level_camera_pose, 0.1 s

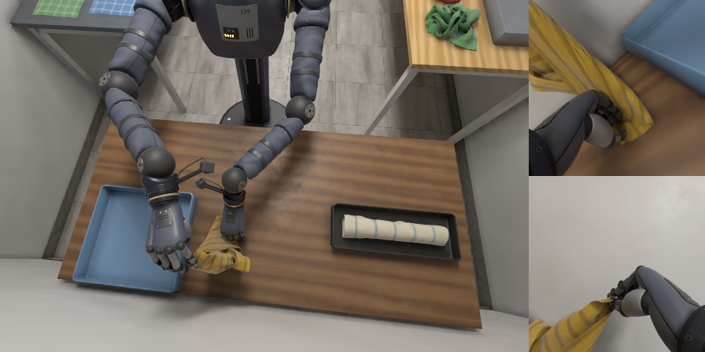R -176 558 -5, 17 75 -64, 18 -66 -73, 0, tips 14 40 125, 25 50 126, 4 50 126, -12 47 122, -28 49 110. L -139 862 110, 0 100 -2, 18 2 98, 17, tips 15 -30 124, 21 -63 126, 4 -62 125, -12 -60 122, -27 -64 109. Base. Camera 877, -3 95 32, 100 3 0
R456640249517575436518434427000t500500500i500500500m500500500r500500500l500500500 L465715277500600498518502598017t500500500i500500500m500500500r500500500l500500500 B500500500

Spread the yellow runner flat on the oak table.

Rt504526489i495486493m501493497 L465717277500600499517501598008t500495500i500507499m500504500r500505500l500505500
